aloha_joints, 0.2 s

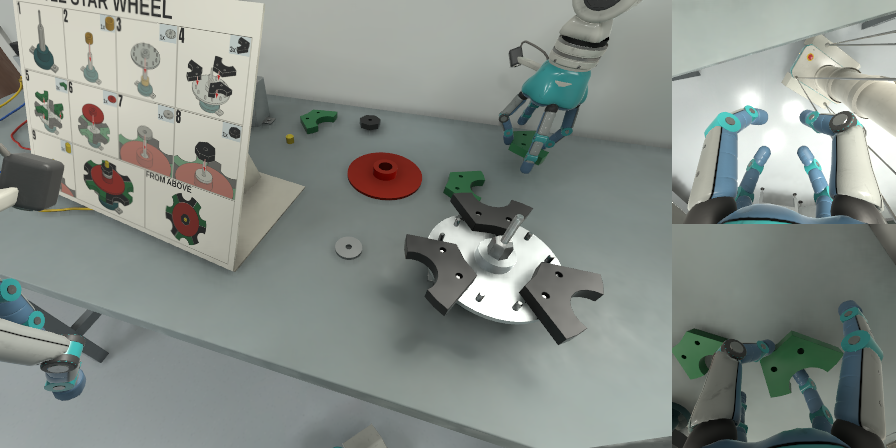R joints 32 80 -60 87 -95 58 -26, 388 -541 53, 4 1 -100, -76 -65 -4, 31, tips 0 -22 122, 77 0 121, 0 22 122, -78 0 121. L joints 77 39 -93 128 -110 75 2, 281 114 129, 0 0 -100, -25 -97 0, 50, tips 0 31 123, 32 0 123, 0 -32 123, -31 0 123. Torso joints 587. Base. Head -29 47. Camera 146 -38 330, 60 -33 -73, -48 -88 0
[1.338, 0.685, -1.623, 2.230, -1.911, 1.310, 0.037, 0.39, 0.000, 0.031, 0.123, 0.032, 0.000, 0.123, 0.000, -0.032, 0.123, -0.031, 0.000, 0.123, 0.561, 1.404, -1.050, 1.523, -1.657, 1.010, -0.461, 0.24, 0.000, -0.022, 0.122, 0.077, 0.000, 0.121, 0.000, 0.022, 0.122, -0.078, 0.000, 0.121, 0.587, 0.000, 0.000, 0.000, -0.501, 0.819]

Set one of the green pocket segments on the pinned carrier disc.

[1.338, 0.686, -1.623, 2.230, -1.912, 1.310, 0.038, 0.40, 0.000, 0.031, 0.123, 0.032, 0.000, 0.123, 0.000, -0.031, 0.123, -0.032, 0.000, 0.123, 0.565, 1.421, -1.058, 1.595, -1.683, 1.019, -0.559, 0.12, 0.000, -0.007, 0.115, 0.076, 0.000, 0.122, 0.000, 0.000, 0.111, -0.076, 0.000, 0.122, 0.587, 0.000, 0.000, 0.000, -0.501, 0.819]
